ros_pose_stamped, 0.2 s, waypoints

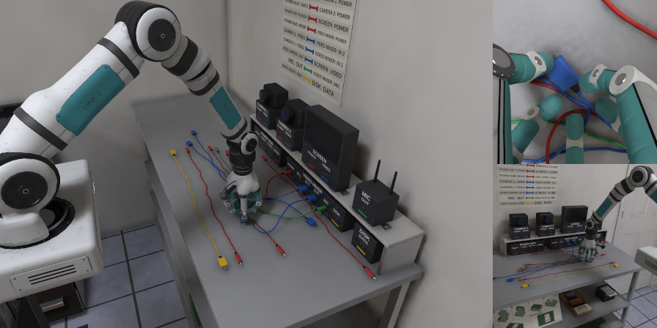R 568 186 28, 1 1 -100, 33 94 1, 51, tips 0 -44 147, 19 -6 146, 17 23 147, -17 23 147, -20 -6 147. Base. Camera 231 -630 755, 33 78 -53, 92 -39 0
pose: {position: {x: 0.5677, y: 0.1855, z: 0.0284}, orientation: {x: 0.167, y: 0.986, z: 0.006, w: 0.002}}
gripper: {position: 0.0515}
thumb: {thumb_x: 0.0000, thumb_y: -0.0435, thumb_z: 0.1467}
index: {index_x: 0.0194, index_y: -0.0063, index_z: 0.1464}
middle: {middle_x: 0.0171, middle_y: 0.0231, middle_z: 0.1466}
ring: {ring_x: -0.0171, ring_y: 0.0233, ring_z: 0.1469}
little: {little_x: -0.0197, little_y: -0.0063, little_z: 0.1467}
base: {forward: 0.0000, left: 0.0000, turn_left: 0.000}

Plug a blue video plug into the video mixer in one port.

pose: {position: {x: 0.5666, y: 0.1840, z: 0.0203}, orientation: {x: 0.168, y: 0.986, z: 0.007, w: 0.002}}
gripper: {position: 0.0512}
thumb: {thumb_x: 0.0000, thumb_y: -0.0437, thumb_z: 0.1467}
index: {index_x: 0.0190, index_y: -0.0063, index_z: 0.1463}
middle: {middle_x: 0.0170, middle_y: 0.0228, middle_z: 0.1465}
ring: {ring_x: -0.0170, ring_y: 0.0230, ring_z: 0.1467}
little: {little_x: -0.0193, little_y: -0.0063, little_z: 0.1465}
base: {forward: 0.0001, left: 0.0001, turn_left: 0.000}
